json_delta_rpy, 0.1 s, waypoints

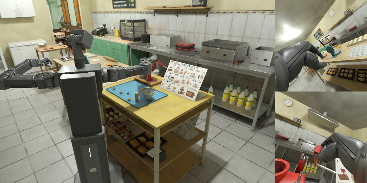R 622 -689 264, 60 -59 -54, 8 -62 78, 12, tips 13 22 104, 13 56 105, 5 38 53, -8 36 47, -18 35 43. L 541 324 314, 55 -36 -76, -74 23 -64, 7, tips 12 -26 104, 13 -53 105, 5 -37 62, -8 -34 55, -18 -33 50. Base. Camera -1173 -175 765, 89 -15 -42, -18 -98 -3

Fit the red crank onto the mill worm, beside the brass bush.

{"right": {"position": {"x": -14.7, "y": 2.7, "z": -20.0}, "rotation": {"roll": 1.9, "pitch": 1.7, "yaw": 2.5}, "grip": 0.00, "thumb": {"thumb_x": 2.4, "thumb_y": 34.1, "thumb_z": -16.0}, "index": {"index_x": 6.7, "index_y": -34.5, "index_z": -18.3}, "ring": {"ring_x": -0.1, "ring_y": 0.2, "ring_z": -0.1}, "little": {"little_x": 0.3, "little_y": 0.0, "little_z": -0.1}}, "left": {"position": {"x": -0.5, "y": 0.7, "z": 0.1}, "rotation": {"roll": -0.1, "pitch": 0.0, "yaw": 0.0}, "thumb": {"thumb_x": -0.5, "thumb_y": 0.5, "thumb_z": -0.3}, "index": {"index_x": -0.5, "index_y": -0.2, "index_z": 0.0}, "middle": {"middle_x": -0.2, "middle_y": 0.8, "middle_z": 0.0}, "little": {"little_x": 0.1, "little_y": -0.2, "little_z": -1.2}}, "base": {"forward": 0.0, "left": -0.2, "turn_left": 0.0}}
